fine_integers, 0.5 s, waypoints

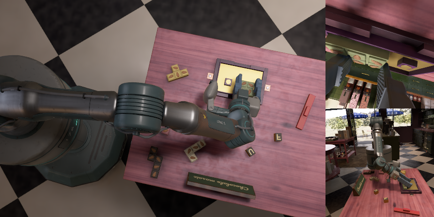R 675 319 41, -5 81 -58, -100 -7 -1, 48. Base. Camera 513 -49 1272, -5 16 -99, 96 28 -1
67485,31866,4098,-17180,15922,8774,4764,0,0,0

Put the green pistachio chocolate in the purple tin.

67570,31767,3746,-17117,15894,8856,5773,8,-2,0
